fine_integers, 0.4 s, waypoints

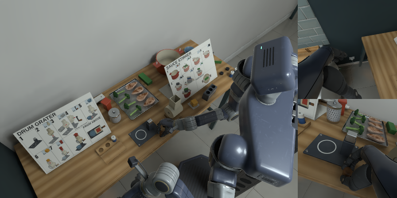R 400 29 39, 19 33 -93, 89 -46 1, 14, tips 15 30 124, 24 56 125, 6 62 125, -10 43 56, -22 42 51. L 367 436 342, 39 -30 -87, -26 -94 21, 96, tips 15 12 123, 21 -106 124, 4 -106 125, -13 -107 122, -28 -104 102. Base. Camera 208 564 1173, 26 -52 -81, -90 -43 -1
40027,2865,3929,-24896,-15122,-4972,1355,1490,3036,12413,2376,5617,12478,575,6164,12467,-1013,4273,5563,-2208,4219,5054,36721,43631,34150,27908,-3033,6317,9600,1506,1198,12309,2109,-10567,12423,400,-10621,12529,-1253,-10687,12155,-2814,-10439,10221,0,0,0

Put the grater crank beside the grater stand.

40010,2847,3850,-24904,-15126,-4948,1235,1442,2974,12416,2375,5625,12480,576,6170,12468,-1059,4224,5611,-2159,4176,5083,37061,41394,34035,27362,-4637,6206,9600,1506,1198,12309,2109,-10567,12423,400,-10621,12529,-1253,-10687,12155,-2814,-10439,10221,1,4,0
